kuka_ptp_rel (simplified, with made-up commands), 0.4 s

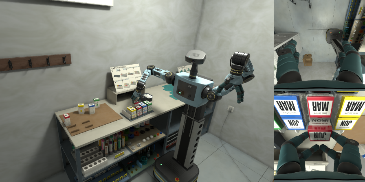R joints 60 96 -75 129 -113 87 -147, 339 -438 157, 2 -32 -95, 100 7 -1, 49, tips 19 -31 131, 19 34 131, -19 9 125, -19 -7 125. L joints 5 143 8 72 -39 115 -95, 343 438 580, 0 0 -100, 0 -100 0, 112, tips 19 66 131, 19 -66 131, -19 -66 131, -19 66 131. Torso joints 793. Base. Camera 1326 793 969, -58 -71 -40, -79 61 6

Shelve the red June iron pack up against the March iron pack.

R: PTP_REL {A1 -2.50, A2 -2.29, A3 -1.66, A4 -1.03, A5 -3.11, A6 -2.18, A7 2.48}
R: GRIP(34.0)
L: PTP_REL {A1 0.05, A2 0.00, A3 0.00, A4 0.04, A5 0.00, A6 0.01, A7 0.02}
